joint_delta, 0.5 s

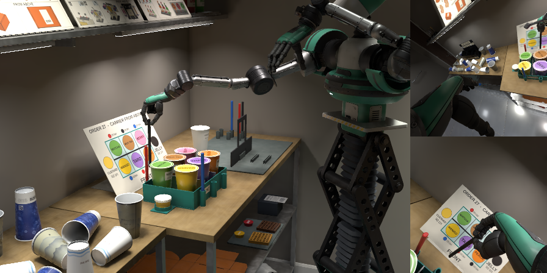R joints 63 15 -29 41 -2 -63 49, 729 -329 268, 17 -11 -98, 79 -58 20, 4, tips 16 40 121, 24 59 125, 6 59 125, -10 40 63, -21 39 57. L joints 113 60 -77 120 -96 94 -121, 412 179 530, 0 0 -100, -100 0 0, 96, tips 15 12 123, 21 -106 124, 4 -106 125, -13 -107 122, -28 -104 102. Torso joints 446. Base. Camera 1235 1631 754, -34 -90 -26, -94 35 -1

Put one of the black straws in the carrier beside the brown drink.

R413521498660486422534496t501505498i499497499m500498499r500500501l500500500 B500500500
